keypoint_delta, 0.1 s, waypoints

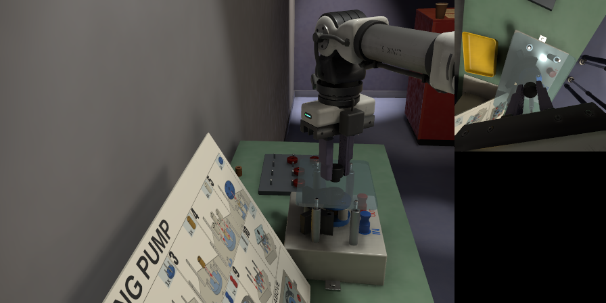R 165 341 682, 0 100 0, 91 0 41, 25. Base. Camera 1348, -2 40 92, 100 5 0

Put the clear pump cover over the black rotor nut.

R500506500523500510477500490 B500500500
